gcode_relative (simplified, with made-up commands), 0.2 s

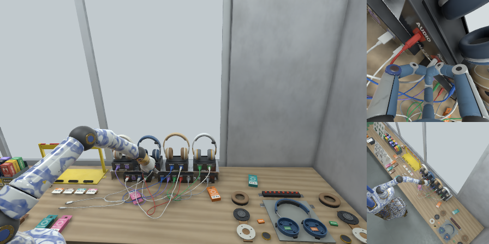R 735 -256 107, 61 -9 -79, 29 -90 32, 0, tips 0 -10 133, 6 1 130, -6 5 135. Base. Camera -289 -551 784, 94 8 -33, 7 -100 -4

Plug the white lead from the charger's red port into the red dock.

G91 G1 X3.2 Y0.1 Z-0.3 A0.0 B0.0 C0.0 S9.9
